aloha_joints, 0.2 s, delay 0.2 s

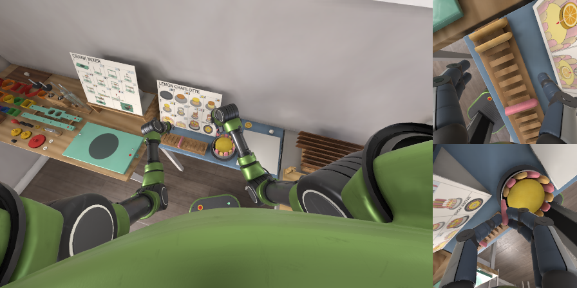R joints -16 5 106 7 -73 169, 530 -82 183, -1 -2 -100, -89 -46 2, 5, tips 0 -12 145, 12 11 146, -12 11 147. L joints 5 8 82 24 -59 108, 602 262 73, 20 26 -95, 61 -79 -9, 116, tips 0 67 145, 12 -66 147, -12 -66 146. Torso joints 770. Base. Camera 94 -8 933, 41 -6 -91, -14 -99 0
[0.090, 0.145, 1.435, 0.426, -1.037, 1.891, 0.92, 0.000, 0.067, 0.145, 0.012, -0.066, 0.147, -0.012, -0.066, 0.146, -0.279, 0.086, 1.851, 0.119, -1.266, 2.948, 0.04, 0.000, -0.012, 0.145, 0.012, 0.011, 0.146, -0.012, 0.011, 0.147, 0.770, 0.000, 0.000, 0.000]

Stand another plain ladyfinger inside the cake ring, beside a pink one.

[0.262, 0.359, 1.107, 0.518, -0.959, 2.252, 0.92, 0.000, 0.067, 0.145, 0.012, -0.066, 0.146, -0.012, -0.066, 0.146, -0.281, 0.082, 1.855, 0.115, -1.266, 2.951, 0.00, 0.000, 0.000, 0.140, 0.012, 0.002, 0.142, -0.012, 0.000, 0.142, 0.770, 0.000, 0.000, 0.000]
